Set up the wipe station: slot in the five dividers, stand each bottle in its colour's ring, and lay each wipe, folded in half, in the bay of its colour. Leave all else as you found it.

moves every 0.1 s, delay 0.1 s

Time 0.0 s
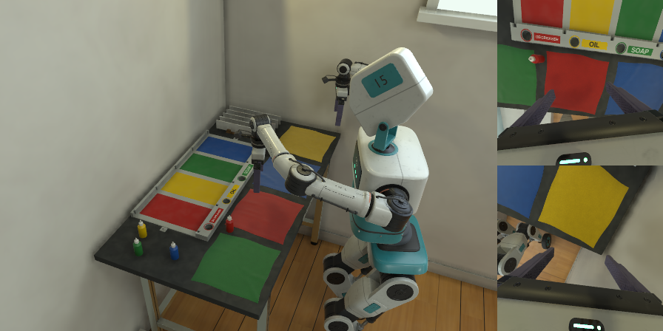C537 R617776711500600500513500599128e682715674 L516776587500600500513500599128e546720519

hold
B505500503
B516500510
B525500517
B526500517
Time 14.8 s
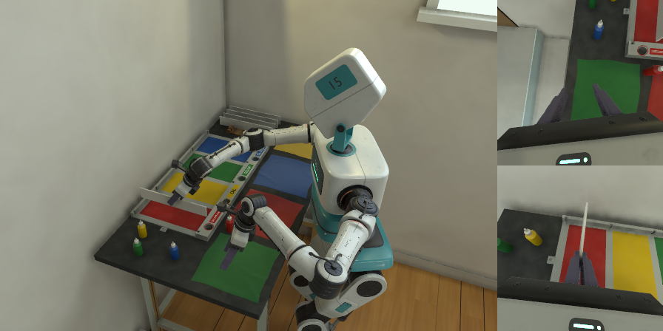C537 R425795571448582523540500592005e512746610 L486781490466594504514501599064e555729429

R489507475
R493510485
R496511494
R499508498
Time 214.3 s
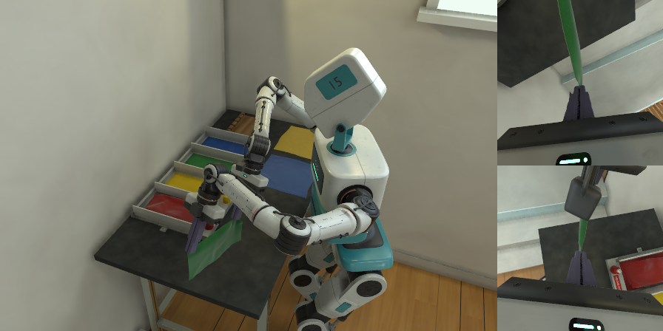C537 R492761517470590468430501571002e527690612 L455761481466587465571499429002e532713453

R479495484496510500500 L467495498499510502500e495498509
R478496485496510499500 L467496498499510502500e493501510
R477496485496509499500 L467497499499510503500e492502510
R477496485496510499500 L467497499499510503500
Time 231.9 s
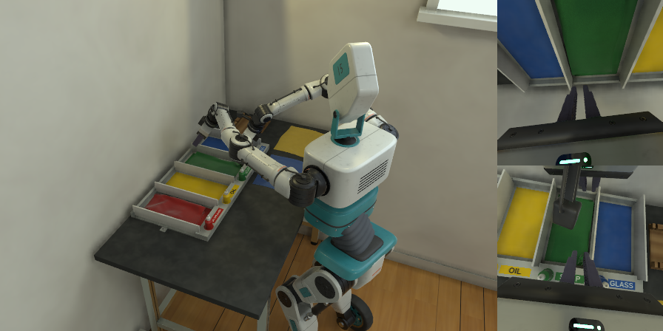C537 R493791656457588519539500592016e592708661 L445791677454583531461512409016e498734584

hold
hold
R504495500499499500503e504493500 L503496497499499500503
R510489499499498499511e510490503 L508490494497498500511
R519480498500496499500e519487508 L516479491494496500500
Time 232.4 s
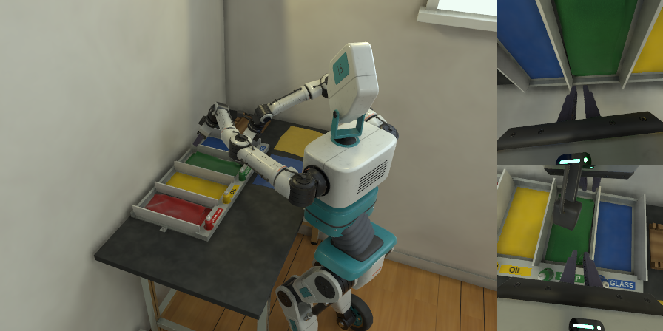C537 R494789656457588518538500592016e594706662 L446790676454584529462511408016e498732584

R527474498500494498516e527484511 L524472488492494499516
R532473500499492497500e530486513 L529473485493492498500
R534479503499490495500e531491514 L532479485494491496500
R536487507499489493500e530497515 L534487486495489492500
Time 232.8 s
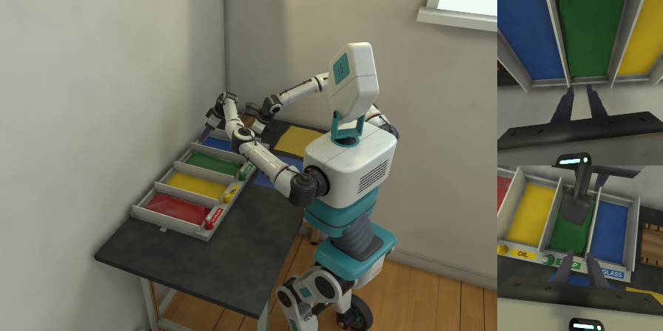C537 R507779656458590513528500596032e607700667 L457779670453587516472502404032e501725586

R538493510499488492500e529501515 L536493488497487490500
R539496511499487492500e529503514 L537496488499487490500
R540496512499487491500e528504512 L538496488499487490500
R540496512499487491500e526504510 L537496488499487490500
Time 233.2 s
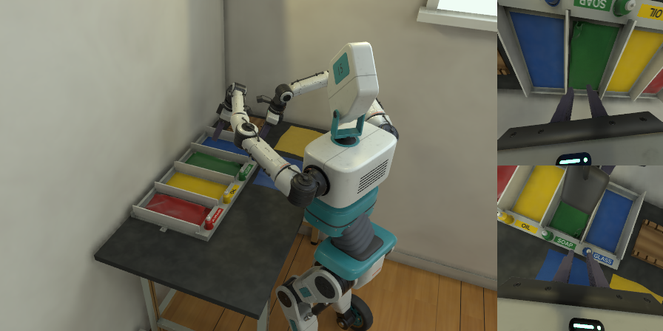C537 R523775660467594505510499600032e620701673 L473775665463593505490502401032e503722587

R539497513499487492500 L538497490499487489500
R537498515500487492500 L537498491499487489500
R535499518501487491500 L538500494500487490500
R532501521502487491500 L537502499502487490500
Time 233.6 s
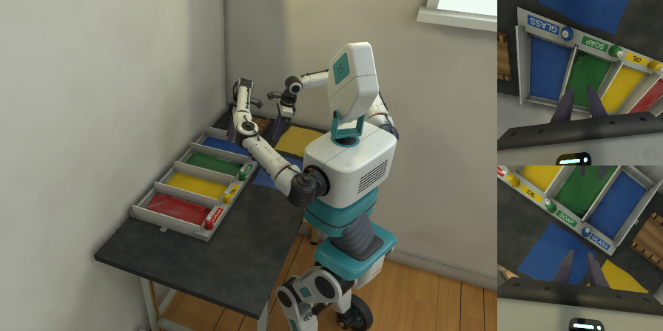C537 R540774666478597498489499599032e631703677 L489774660478598499510501401032e504721587

R528503525503488492500e511502502 L535503503503487490500
R526504527503488492500e509501501 L535504505504488490500
R526504527503488492500e508503502 L536504507504488490500
R527504527504488492500e508504503 L535504507504487489500
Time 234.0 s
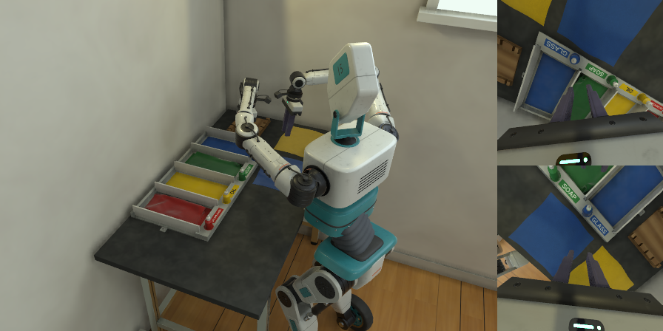C537 R555775678491600499468498595032e636705678 L507775662495600502532503405032e504723588

R527504528504487492500e507503502 L536505507504488489500
R526504528503487492500e507502501 L535504507504488490500
R525504528504488492500 L535504507504488490500
R525504529504488493500 L534504508504488490500e497507499
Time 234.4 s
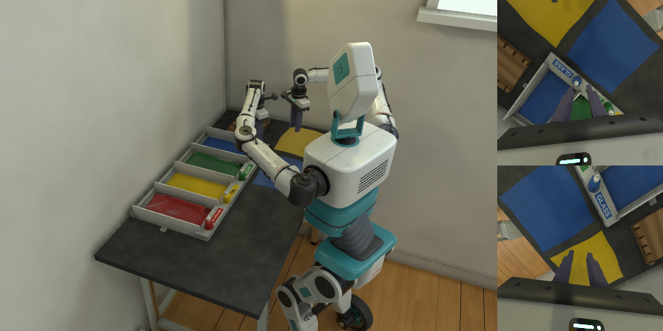C537 R567777691503600504450498586032e639706678 L523777665509599508550502413032e503727588

R525506529504488493500 L534505508504487490500e496507497
R524509530504488493500 L534508511505487492500
R522512532505487493500 L535512515506488493500
R519515534506487494500 L535516519506488493500
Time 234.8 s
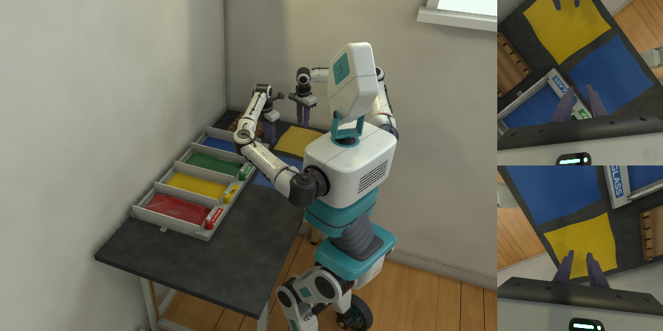C537 R577781704512599511434500575032e642709680 L539781670519596518566501425032e503732588

R518518535507488495500e505505502 L534518521506488494500
R517519535507488495500 L534519521506488495500
R516519535507488495500 L533519521506488495500
R516520535506488495500 L533519522507488495500
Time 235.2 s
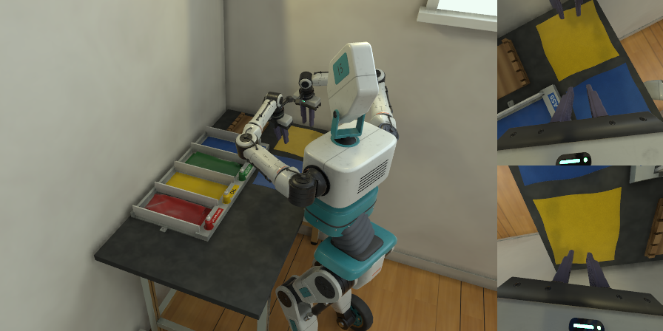C537 R584788717516596521422499563032e644713681 L552788678522593529578501437032e507738591

R516520535506488495500 L532521521507488495500
R514524531506490496500e507518504 L529525519505490496500e515514508
R512529526506492497500 L525528518504492497500e517513508
R510530520505494498500 L519529515503495498500
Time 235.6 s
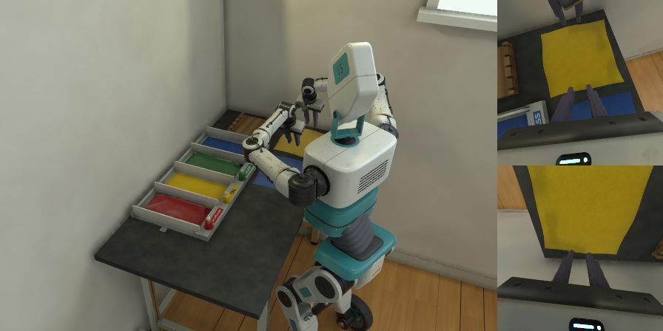C537 R592800733519592533412500548032e646720682 L567800688522589541588500452032e514745595

R507527515504496499500 L513527511502497499500
R504520509 L507520507501497500500
R503512505501499500500 L504512504501498500500
R501505502 L502505501
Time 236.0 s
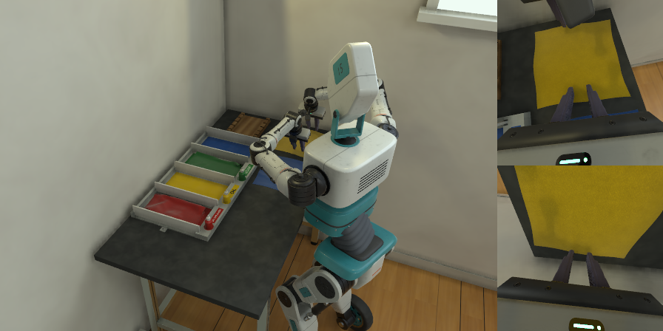C537 R594809738518591537410500544032e647724683 L571809691521588543590500456032e519750597

L500502500
R500500500
L500500500
R500500500
R499502500 L498501498
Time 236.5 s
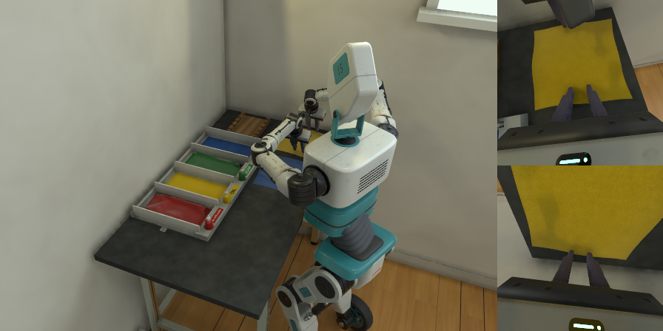C537 R594810738518591538410500544032e647724683 L571810691521587543590500456032e520750597

R499504500e499505501 L497503496
R499504500e501508501 L496504495
R500503501e500506501 L497503496
R500503500e499504501 L498503498
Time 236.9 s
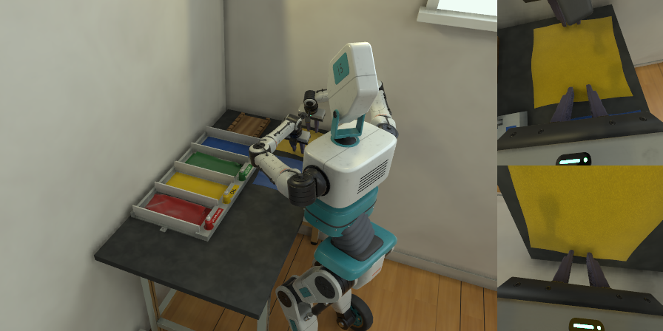C537 R594811738518591537410500544032e647726684 L570811689521587544590500456032e517751595

R499503500 L499503499
R500503500 L499503500
R500503500
L500503500
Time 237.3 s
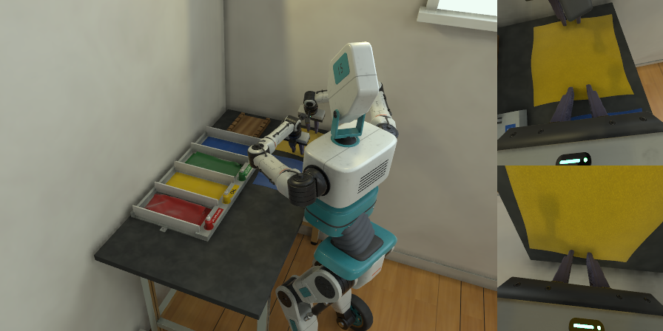C537 R594812738518591538410500544032e647727684 L570811689522587544590500456032e517751595

R501503500500500499500
hold
R500503500500500500500
hold
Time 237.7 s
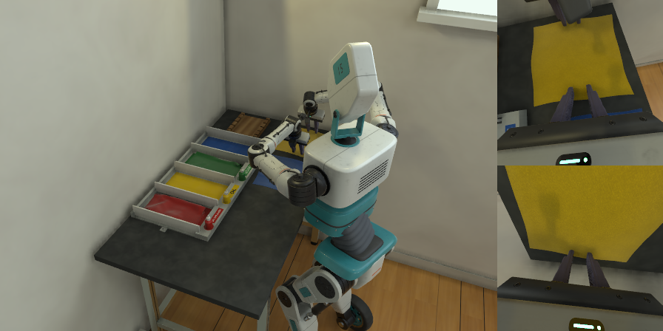C537 R594812738519590538410500544032e646727684 L570811689521587544590500456032e517751595

hold
L499504500
R501504500500500500490 L500504500499500500490
R501504500500500500490 L500504500499500500490
R500504500499500500490 L500504500499500500490
hold
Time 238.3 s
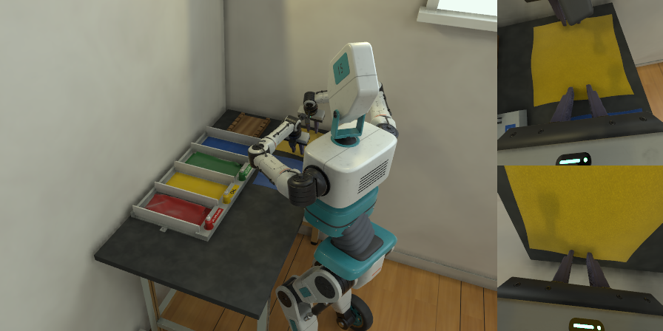C537 R594812738519590538410500544023e646727684 L570811689521587544590500456023e517751595

R500504500500500500490 L500504500500500500490
R501504500500500500490 L500504500500500500490
R501504500499500500490 L500504500499500500490
R501504500499500500490
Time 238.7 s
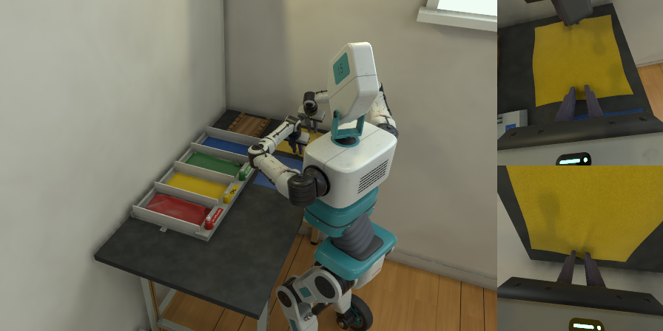C537 R594812738519590538410500544013e646727684 L569811689521587544590500456014e517751595

R500504501500500500493
R500504501500500500494 L501504499499500500493
R501504500499500500495 L501504499499500500493
L501504499499500500495
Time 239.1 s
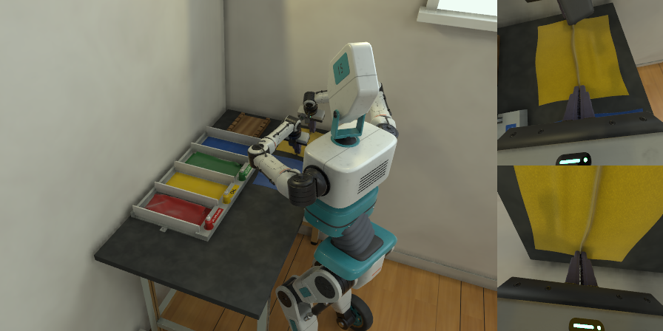C537 R594812738519590538410500544003e646727684 L569811689521587544590500456003e517751595

hold
hold
hold
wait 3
R500499500 L500499499
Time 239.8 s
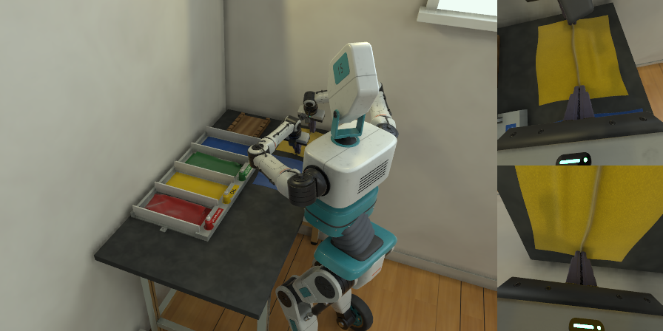C537 R594812738519591538410500544002e646727684 L569811689521587544590500456002e517751595

R500493500 L500493499
R500481501 L500482500500501500500
R500471500 L500472500
R499468499 L500469499
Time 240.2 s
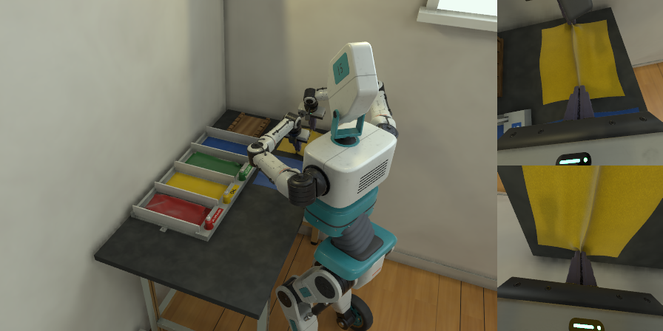C537 R594802738518591538410500544002e648724683 L569802689522587544589500455002e516748595

R498469498 L499469497e496481501
R496469496501499500500e500486497 L498469496500498500500e495481498
R494469495501498500500 L498469494500497499500e493484497
R493469495501498499500 L498470493500498499500e493483497
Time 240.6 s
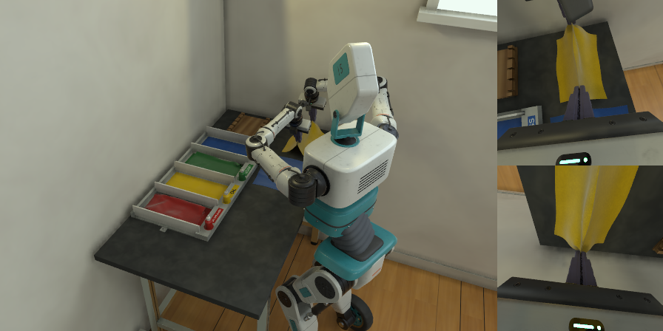C537 R592790737518590539409499542002e649718682 L569790687521587544591500458002e514740595

R492470495500498499500 L497470492501498500500e492484497
R489472494501497500500 L495471491501497500500
R485474493501496501500 L493473491500495500500
R480478493502494501500 L490478490500494500500
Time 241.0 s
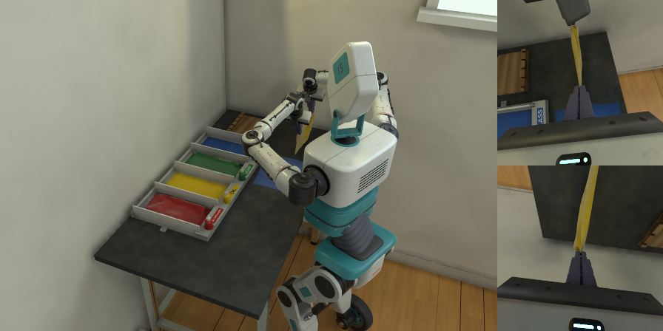C537 R587778734516590541408499538002e647714681 L567777683519587546593500462002e510733593

R475480493502492501500 L489482490500492500500
R473483493502491502500 L488484490500492499500
R472485493502491502500 L488484489500492500500
R472485492502492502500 L487484489500492500500
